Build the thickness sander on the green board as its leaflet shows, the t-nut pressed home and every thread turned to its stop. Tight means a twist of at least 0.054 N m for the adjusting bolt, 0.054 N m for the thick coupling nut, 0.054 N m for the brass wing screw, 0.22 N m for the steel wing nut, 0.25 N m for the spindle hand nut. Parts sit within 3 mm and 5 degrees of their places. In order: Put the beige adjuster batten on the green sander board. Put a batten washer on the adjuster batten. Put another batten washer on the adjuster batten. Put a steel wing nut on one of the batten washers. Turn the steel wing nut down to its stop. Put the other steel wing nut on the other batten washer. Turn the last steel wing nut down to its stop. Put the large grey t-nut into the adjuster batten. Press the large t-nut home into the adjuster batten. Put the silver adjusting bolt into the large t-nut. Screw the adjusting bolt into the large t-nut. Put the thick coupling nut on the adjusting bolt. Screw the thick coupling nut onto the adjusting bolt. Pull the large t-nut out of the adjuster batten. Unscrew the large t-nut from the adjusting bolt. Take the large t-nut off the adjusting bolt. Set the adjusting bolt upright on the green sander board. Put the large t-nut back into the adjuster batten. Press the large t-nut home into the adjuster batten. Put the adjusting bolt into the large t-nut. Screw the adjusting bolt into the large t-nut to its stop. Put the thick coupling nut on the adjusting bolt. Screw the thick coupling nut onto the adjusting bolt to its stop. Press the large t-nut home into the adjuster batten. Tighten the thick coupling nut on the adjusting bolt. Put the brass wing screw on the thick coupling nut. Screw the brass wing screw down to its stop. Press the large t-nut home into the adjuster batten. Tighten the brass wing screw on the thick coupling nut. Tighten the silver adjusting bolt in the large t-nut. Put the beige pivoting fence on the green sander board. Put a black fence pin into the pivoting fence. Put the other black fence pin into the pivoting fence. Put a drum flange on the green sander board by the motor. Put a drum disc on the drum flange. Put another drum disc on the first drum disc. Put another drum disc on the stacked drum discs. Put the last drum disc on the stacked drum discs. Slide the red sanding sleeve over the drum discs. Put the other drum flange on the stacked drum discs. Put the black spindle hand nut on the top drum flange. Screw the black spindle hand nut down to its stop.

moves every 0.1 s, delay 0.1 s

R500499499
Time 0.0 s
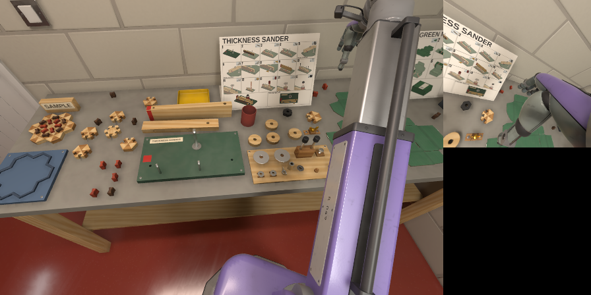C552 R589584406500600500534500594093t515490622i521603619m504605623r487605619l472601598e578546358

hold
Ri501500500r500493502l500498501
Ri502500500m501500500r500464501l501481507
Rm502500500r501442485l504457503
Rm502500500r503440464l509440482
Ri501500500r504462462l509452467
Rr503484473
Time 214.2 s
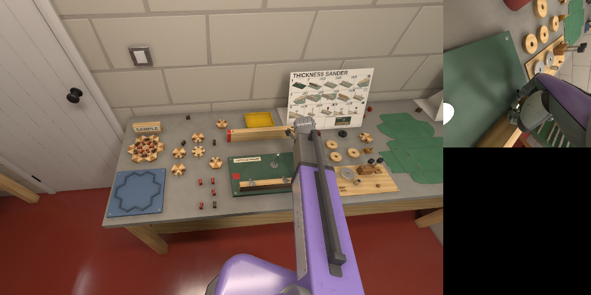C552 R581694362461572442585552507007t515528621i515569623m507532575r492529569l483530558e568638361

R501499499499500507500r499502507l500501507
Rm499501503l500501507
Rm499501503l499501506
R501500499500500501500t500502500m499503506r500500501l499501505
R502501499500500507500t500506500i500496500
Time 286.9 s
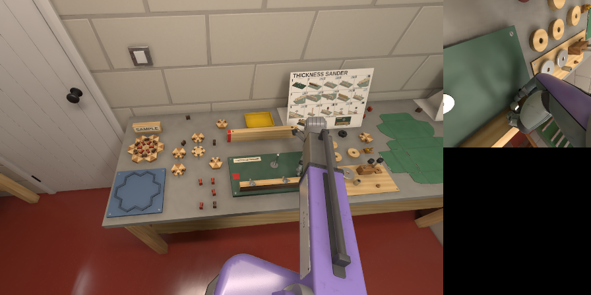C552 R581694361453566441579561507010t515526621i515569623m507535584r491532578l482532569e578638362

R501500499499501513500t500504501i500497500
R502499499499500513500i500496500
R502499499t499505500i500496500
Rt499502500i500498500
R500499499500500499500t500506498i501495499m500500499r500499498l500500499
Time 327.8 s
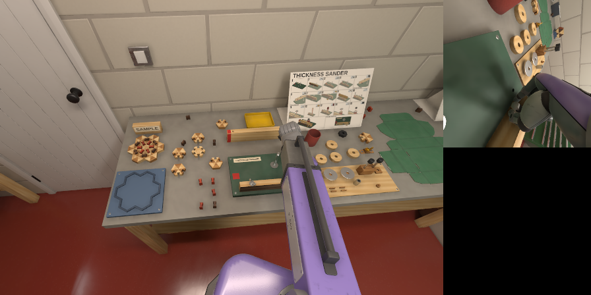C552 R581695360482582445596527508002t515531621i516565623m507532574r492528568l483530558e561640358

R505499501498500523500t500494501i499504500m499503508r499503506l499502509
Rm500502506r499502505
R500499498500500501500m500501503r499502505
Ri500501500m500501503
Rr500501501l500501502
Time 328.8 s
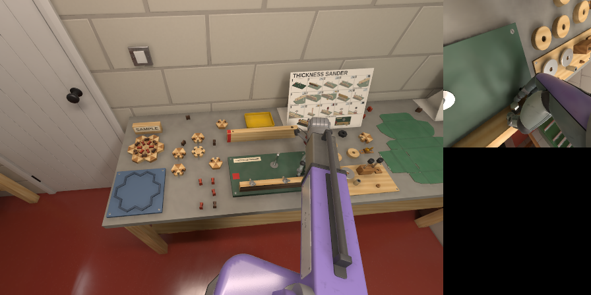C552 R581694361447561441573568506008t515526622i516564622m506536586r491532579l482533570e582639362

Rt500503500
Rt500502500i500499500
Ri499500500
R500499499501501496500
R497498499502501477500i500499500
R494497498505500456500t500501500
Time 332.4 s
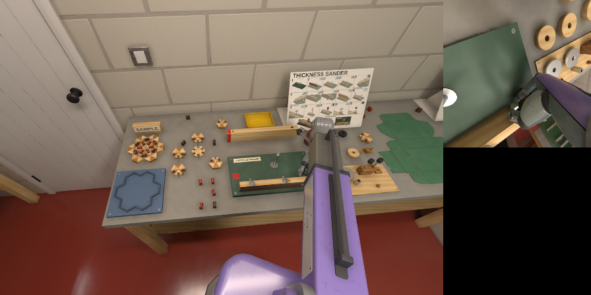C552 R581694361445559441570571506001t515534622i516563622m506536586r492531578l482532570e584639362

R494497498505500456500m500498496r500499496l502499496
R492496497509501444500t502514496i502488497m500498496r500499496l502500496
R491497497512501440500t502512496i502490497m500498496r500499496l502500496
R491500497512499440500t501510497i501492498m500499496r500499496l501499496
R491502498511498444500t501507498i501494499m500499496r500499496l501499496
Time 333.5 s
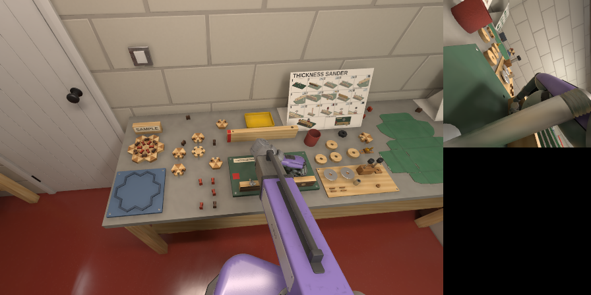C552 R580695360543580458590456508000t515535621i516562622m507531573r492529566l483531558e535657352

Rt500499500i500499500m500500501r500500502l500500501
R503499500498501511500i500499500
R506498500494501530500t500499500i500501500r500500501
R508498500491501546500t500499500
R508498500490500552500t500499500i500501500
R508499501490500553500t500495500i499504501m500500501l500500501
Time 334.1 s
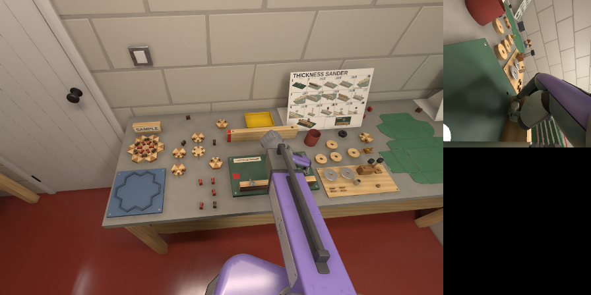C552 R581695360513587452599490508000t515533622i516564623m507532574r492529568l483531558e546646354

R509500501491499553500t500493500i499506500m500502507r500500503l500500505
R507500501494499542500m500502506r499502505l500500504
R504499500497500523500t501497500i500502500m500501504r499502506l500501508
R501499499499500507500i500499500m500501503r499502506
Rm500501503
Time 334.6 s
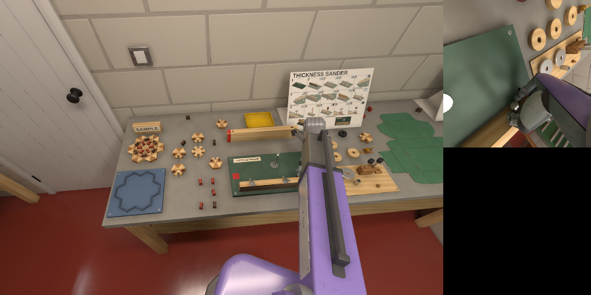C552 R581694361454566441579561507010t515526622i515570623m507533579r492530572l483531563e577638361

Rt500501500m500501503r500501503l500501502
R501500499500500501500i500497500m500503506l500501504
R501500499500500508500t500504500i501494499
R502501500499500514500t500504500i501494499
R502500500499500511500t499504500
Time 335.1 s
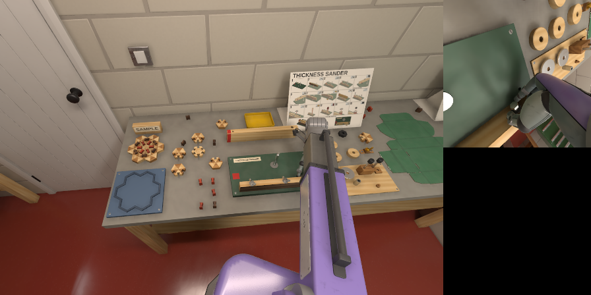C552 R581694361451564441576564507009t515527622i515566623m507536586r491532578l482532570e579638361

Rt499504500i499505500
R500499498t500504500i499506501
R500499498500501496500t501502499i500501500m500499499r500499499
R498498498502501477500t501506498i501493499m500498496r500499496l500500498
R494497499505500456500t501511496i502486497m500498496l501499496
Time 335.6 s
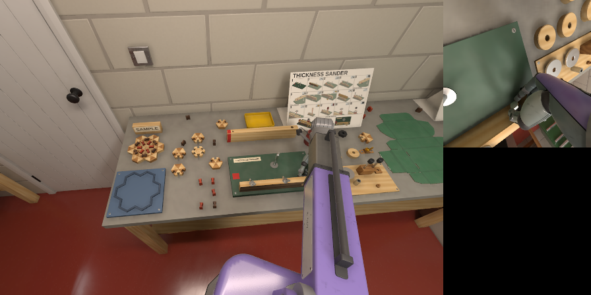C552 R581694360446559441571570506004t515533622i515568623m507537587r491532579l482532570e583639362

R491496498509500443500t501512496m500498496r500499496
R491498497512501440500m500498496r500499496l502499496
R491500497513500439500m500498496r500499496l501500496
R492501498511498443500m500499496r500499496l501500496
R495501499507498462500t502509497i501491498m500499496r500499496l501499496
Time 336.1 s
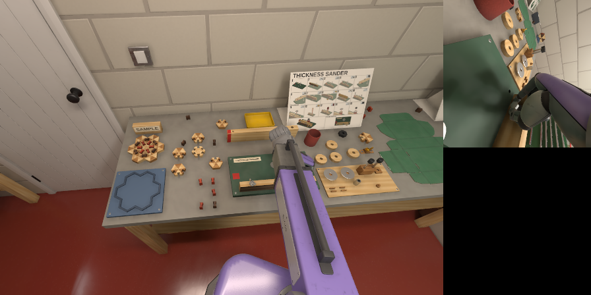C552 R581694360514587452599488508000t515535621i516562622m507533581r492530573l483531564e546646354

Rm500499496r500499496l501500496
Rm500499496r500499496
Rm500499496r500499496l500500498
R500500500m500499496r500500496l500500498
Rt501505498i501496499m500500499r500500499l500500499
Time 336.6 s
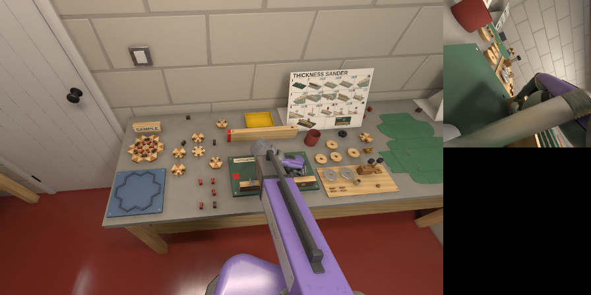C552 R580694360543580458589456508000t515535621i516562622m507532574r492528567l484531558e535657352

Rt500499500i500499500m500501502r500500502l500500501
R503499499498500511500i500500499
R506498500495501530500t500499500i500500499m500500502
R509498500492501546500t500499500i500501500
R509498501490501552500t500498500
R508499501490500553500t500495500i500505501m500500501l500500501
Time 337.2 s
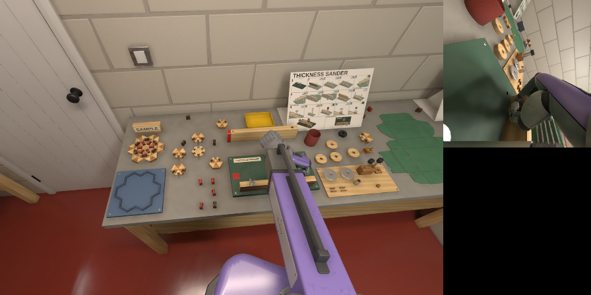C552 R581695360513587452599489508001t514533621i516564622m507532576r492528569l483530558e546646354

R508500501491499553500t501490500i500507500m500501503r500501504l500501506
R507500501494499543500t501491501i500507501m500500505r500502506l499501507
R505499501497499524500t500495501m500501506r500501503l499501509
Rr500501503
Rm499501503r499501503
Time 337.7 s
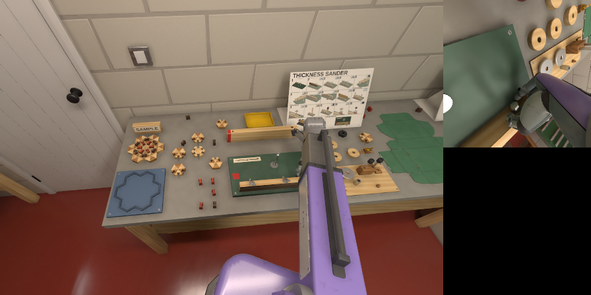C552 R581694361454566441579561507015t515523622i516572623m507533581r492530574l483531565e577638361

Ri499500500m499501503l500501502
R500500499500500501500t500503500i499493499m499503504r500501502l500501503
R501501498500501507500t500506500i500490499m500503503
R502501498499501513500t500509500
R502500498499500511500t500504500i500497500
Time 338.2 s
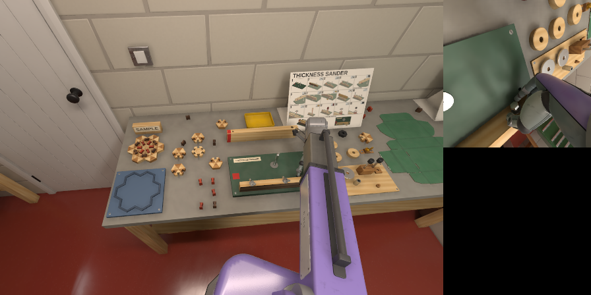C552 R581694361451564441577564506011t515525622i515567623m506536586r492531578l482532570e579638361

R501499499500500505500t500504500i500498500
Rt500501500i500499500
Rt501505498i501494499m500499499r500499498l501500499
Rt501509497i502490498m500498496r500499496l501499497
R500499499500500496500t501511496i502486497m500498496l502499496
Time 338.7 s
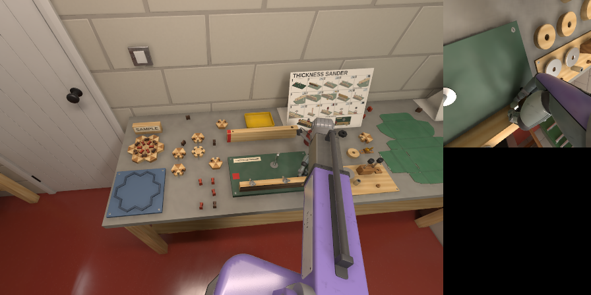C552 R581694360445559441570571506003t515532622i516563622m506536586r492531578l482532570e584639362

R497498499502500477500m500498496r500499496l502499496
R494497498505500456500t501511496i502486496m500498496r500499496l502499496
R491496497509501443500t502513496i502489497m500499496r500499496l501499496
R490497497512501440500t502512496m500499496r500499496l501499496
R490499498513500440500i502487497m501499496r500499496l501500497
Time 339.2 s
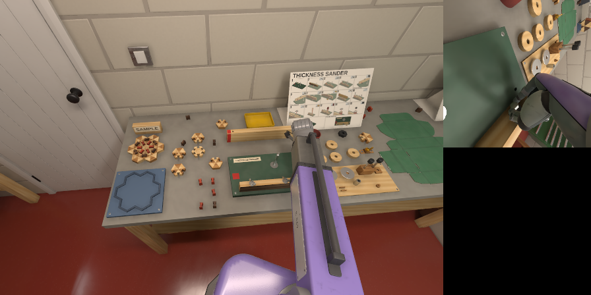C552 R581694360479581445595529507000t515534621i516561622m506533580r492530573l484530564e562639358

R491501498511498443500m501499496r500499496l501500497
R494501499507498462500m500499496r500499496
R497501500503499484500m500499496r500499496l500500498
hold
Rt502509497i501488497m500500497r500500497l500501499
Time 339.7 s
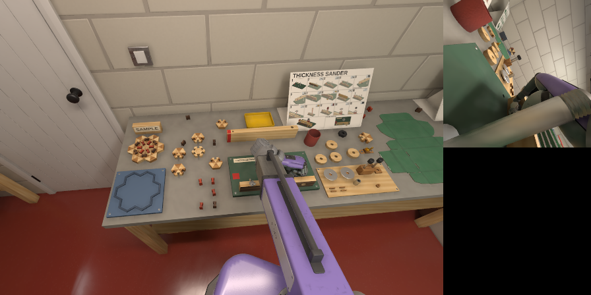C552 R580694360543580458590456507000t515535621i516561622m507532574r492528568l484530559e535657352

Rt502508498i501489497r499500497l500501499
Rt501504499i501495499m500500499r500500499
R500500499t500501500i501500500m500500501r500500501l500499501
R502499499498500512500t500500499l500499501
R505499500495501531500t500499500i500501500
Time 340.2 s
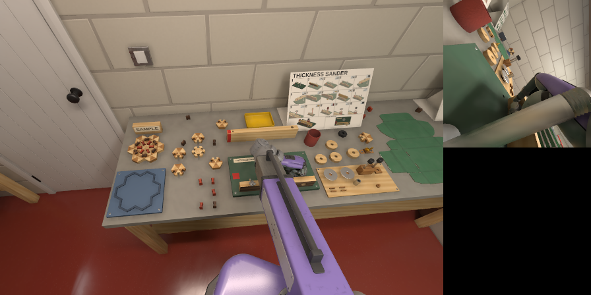C552 R580695360543580458589456507000t515534621i516563622m507532571r492528566l483530557e535657352

R508498501491501546500m500500501
R509499501489500552500t500498500
R509499501490499553500t500495500i499504500m500500501r500500501l501500501
R508500501492499553500t500493500i499506500m500502505r500500503l500501505
R507500501494499543500t500494501i499505500m500501506
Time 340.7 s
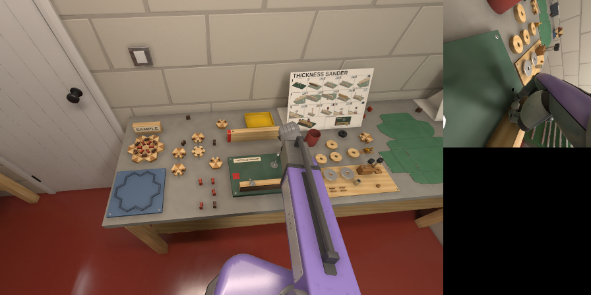C552 R581695360482582446596526508002t515531621i516565623m507532573r492528567l483530558e560640357

R504499500497500523500t501497501i500502500r499502506l499502509
R501499499m500500506r499502505l500501506
Ri500499500m499501505r499502505l500501503
Rm499501503r500501503l500501502
R500500499500500501500t500502500m499503505r500501503l500501504
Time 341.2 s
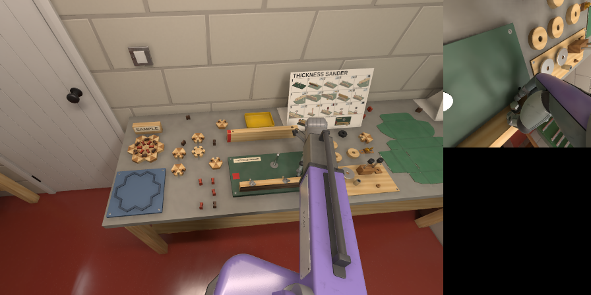C552 R581694360453566442579561506010t515526622i515569623m507533582r492530575l482531566e578638361

R501500499500500508500t500505500i500497500m500503504
R502501499499500514500
R503500499499500511500t500504500i500497500
Rt499504500i500496499
Rt499500500i500498500
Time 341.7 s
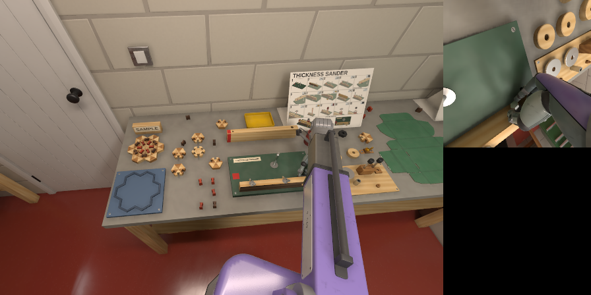C552 R581694360445559441570571506005t515531622i515566623m506536587r492531578l482532570e583639362

R500499499501500496500t500504498i500495499m500499499r500500498l500500499
R497498499502500477500t501508497i501491498m500498496r500499496l501500497
R494497498505501456500t502511496i502488497m500498496r500499496l502499496
R491496498509501443500m500498496r500499496l502499496
R490498497512501439500t502510497m500498496r500499496l501499496
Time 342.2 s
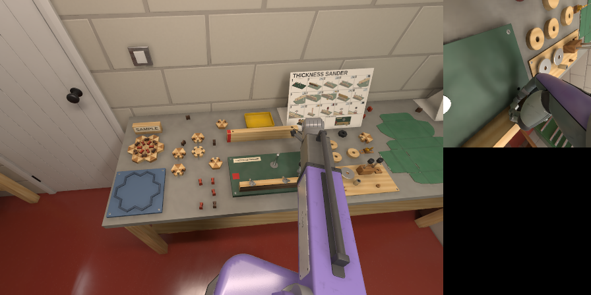C552 R581695360463573443587549507000t515534621i516561622m506535584r492531576l483532567e571638360

R491500498512500440500m500498496r500499496l501499496
R491501498511499444500m500499496r500499496l501499496
R494501499507498463500m500499496r500499496l501500496
R498501499503498484500m501499496r500499496
Rt502508497i502488497m501499496r500499496
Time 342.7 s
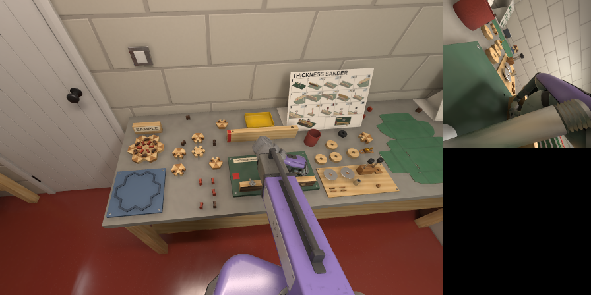C552 R580694360540581457591459507000t515535621i516563622m506533578r492529570l484530560e536656352

Rm500499496r500499496l500500498
R500500500m500500496r500500496
Rt501504499i500494499m500500499r500500499
Rt500500501i499500500m500500502r500500502l500500502
R503499500498501511500t500499500
R506498500495501530500t500499500i501500500
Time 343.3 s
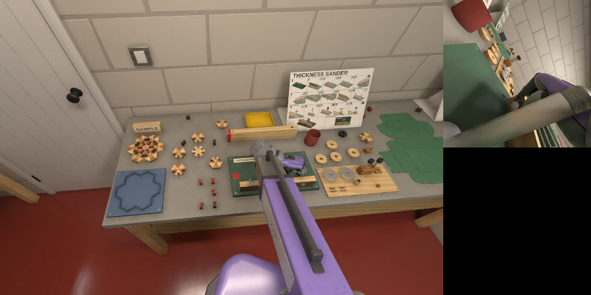C552 R580695360543580458589456508000t515535621i516563622m507532573r492528567l483530557e535657352

R508498500492501546500t500499500i501500500
R508498500490501552500t500499500i500501500
R508499501490500553500t500494500i500505500m500500501
R508501501491499553500t500489500i499509500m500502505r500502504l500501504
R507500501494499543500i499509500m500502506r499502505l500500505
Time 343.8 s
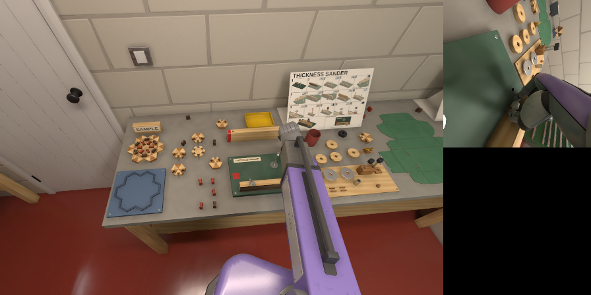C552 R581695360482582446596526507002t514532621i516566623m507532575r492528569l483530559e560640357

R505499500498499523500t500495501i499505500m500501506r499502506l499502509
Ri500501500m499501505r499502504l499501507
Ri500501500r500501503
Rt501500500m500501503r500501502
Rm500501502l500501502
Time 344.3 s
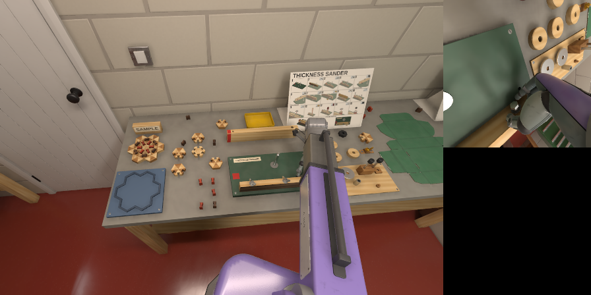C552 R581694360453567442579561507016t515523622i515573623m506534584r491531577l482531568e578638361

Rm500501502r500500501l500501502
Rm500502501l500501502
Rm500502501
R500500499m500501501
R499500499i500502500
hold
Ri500502500
Rr500500499
hold
R500500499499500501500t500502500i500501500
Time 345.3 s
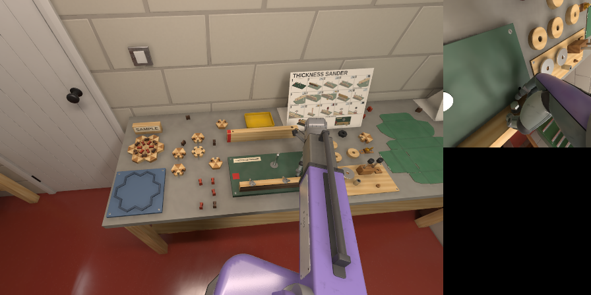C552 R581694360453567442579561507017t515523622i515573623m507536587r491532579l482532570e577638361

R502501499499500508500t500505500i500497500
R503501499498500515500t500508500i500493500
R503501499499500513500t500505500i501491500
Rt500504500i501492499
R500499499500500500500t500504500i501497500
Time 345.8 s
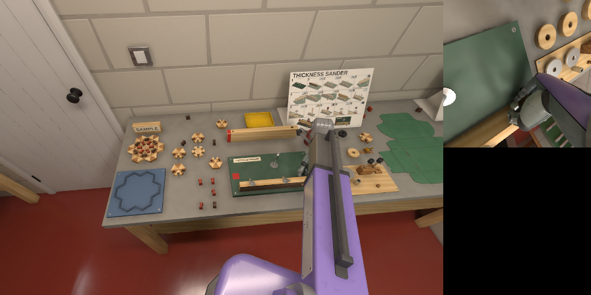C552 R581695360444558440569572506006t515529622i515566623m507536587r491532579l482532570e583639362

Rt500504500i500499500
Rt500501499i500502500
R500499499501500496500t500507498i500494499m500499498r500499497l501500499
R498498499502500477500t501512496i501489498m500498496r500499496l501499496
R495496498505501456500t501513495i502487497m500498496r500499496l502499496
